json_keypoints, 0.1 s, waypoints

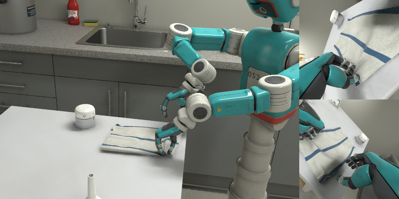R 394 -70 974, 18 15 -97, 78 -62 5, 30, tips 10 11 82, 14 51 82, 2 51 82, -8 51 80, -19 52 72. L 495 14 931, 12 8 -99, -65 76 -2, 8, tips 9 -15 82, 13 -35 83, 3 -30 84, -9 -28 80, -18 -31 72. Camera 996 592 1452, -55 -71 -43, -80 60 4
{"right": {"points": [373.2, -88.0, 1090.8, 374.9, -54.5, 972.8, 414.0, -85.7, 975.2], "thumb": [9.9, 11.1, 81.9], "index": [13.9, 50.9, 82.4], "middle": [2.3, 51.1, 82.5], "ring": [-8.2, 51.3, 80.5], "little": [-18.7, 52.1, 72.0]}, "left": {"points": [480.2, 4.2, 1049.7, 485.4, 24.2, 930.7, 503.6, 3.1, 931.2], "thumb": [9.0, -14.8, 81.8], "index": [13.4, -35.3, 83.2], "middle": [3.0, -29.8, 83.6], "ring": [-8.8, -28.3, 79.9], "little": [-18.2, -30.6, 72.5]}}

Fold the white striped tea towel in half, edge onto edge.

{"right": {"points": [374.8, -85.9, 1091.2, 375.0, -53.6, 972.9, 414.5, -85.2, 975.2], "thumb": [9.7, 11.0, 81.9], "index": [13.5, 51.0, 82.5], "middle": [2.4, 50.6, 82.3], "ring": [-8.6, 50.8, 80.7], "little": [-18.6, 52.2, 72.0]}, "left": {"points": [479.3, 5.7, 1045.4, 486.1, 23.8, 926.3, 501.9, 5.3, 926.9], "thumb": [9.6, -15.0, 81.9], "index": [14.0, -29.7, 82.0], "middle": [3.1, -29.4, 83.0], "ring": [-8.7, -28.6, 79.9], "little": [-18.4, -31.4, 72.4]}}
